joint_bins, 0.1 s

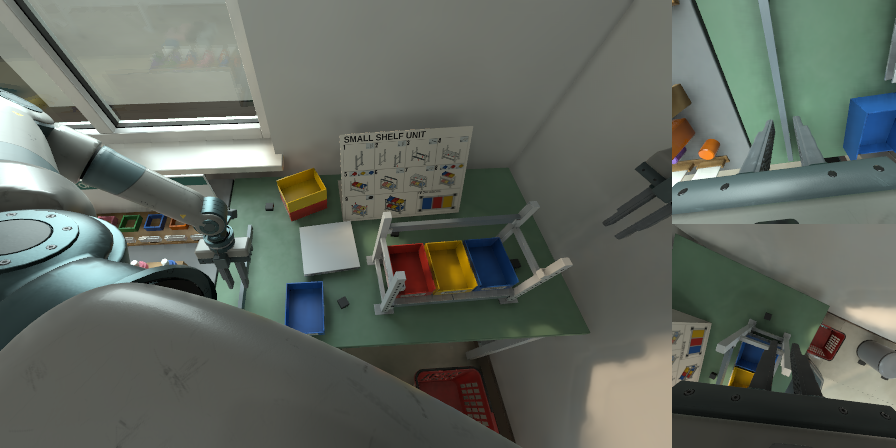R joints 85 49 -92 87 -93 84 -97, 664 -358 348, 0 0 -100, -71 -71 0, 22. L joints 60 72 -122 115 -114 44 -100, 251 417 67, -23 -13 -96, 50 -87 0, 32. Torso joints 935. Base. Head 27 58. Camera 117 32 865, 47 24 -85, 45 -89 0

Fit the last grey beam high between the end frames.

128 128 128 128 128 128 128 45 123 123 128 121 127 123 128 63 128 128 128 128 128 128
